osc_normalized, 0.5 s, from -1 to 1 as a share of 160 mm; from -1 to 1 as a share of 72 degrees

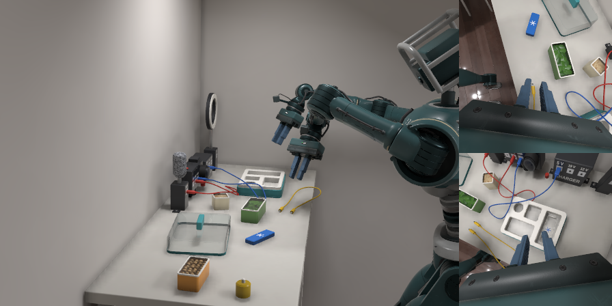R 632 -235 175, 33 39 -86, 76 -65 0, 26. L 464 35 131, 12 55 -82, 97 -24 -2, 19. Base. Camera -105 1788 666, 41 -88 -25, -90 -42 2

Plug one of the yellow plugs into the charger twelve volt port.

[0.000, 0.000, 0.000, 0.000, 0.000, 0.000, 0.53, -0.002, -0.244, -0.233, 0.000, 0.001, 0.198, 0.49, -0.002, 0.000, 0.000]
